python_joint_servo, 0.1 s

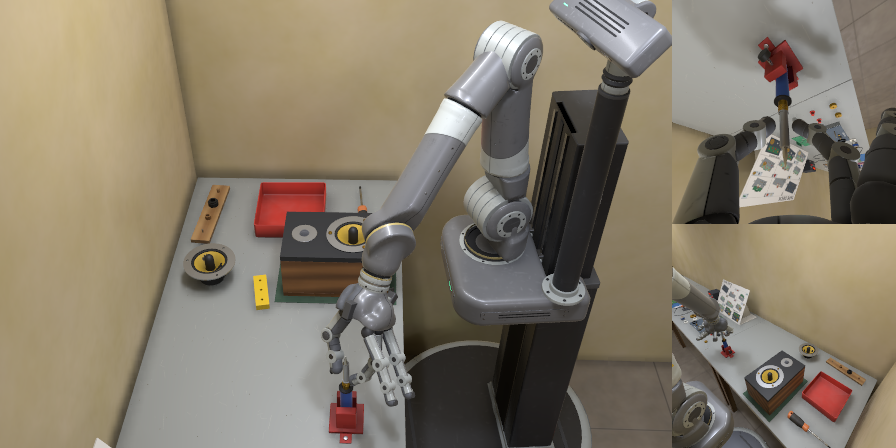R joints -16 1 25 134 15 19 -117, 410 344 160, 31 40 -86, -72 69 6, 22, tips 0 -24 176, 30 123 158, 0 21 178, -30 124 157. Torso joints 672. Base. Camera 450 1254 1331, -2 -75 -66, -100 5 -2
arm.servo_j([-0.282, 0.010, 0.438, 2.333, 0.259, 0.340, -2.037])
arm.gripper.move(0.022)
arm.move_thumb(0.000, -0.024, 0.176)
arm.move_index(0.030, 0.123, 0.158)
arm.move_middle(0.000, 0.021, 0.178)
arm.move_ring(-0.030, 0.124, 0.157)
torso.move(0.672)
base.move(0.000, 0.000, 0.000)

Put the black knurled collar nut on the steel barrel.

arm.servo_j([-0.279, -0.025, 0.434, 2.318, 0.246, 0.396, -2.046])
arm.gripper.move(0.037)
arm.move_thumb(0.000, -0.032, 0.176)
arm.move_index(0.030, 0.125, 0.157)
arm.move_middle(0.000, 0.029, 0.178)
